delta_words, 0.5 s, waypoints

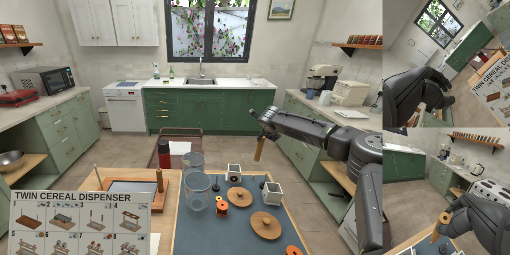R 315 401 665, -20 91 37, 87 -1 49, 12, tips 15 22 104, 14 53 105, 5 38 53, -8 36 47, -18 35 43. L -533 215 214, -7 93 37, -7 36 -93, 16, tips 13 -25 105, 20 -53 105, 5 -54 106, -8 -34 55, -18 -33 50. Base. Head -28 27. Camera 671, 0 46 89, 100 0 0

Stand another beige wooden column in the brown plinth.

R left 44 up 57 near 9 ccw 8 close 12t502519494i502481493m500500500r500500500l500500500 L right 0 open 1t500500500i500500500m500500500r500500500l500500500 B500500500
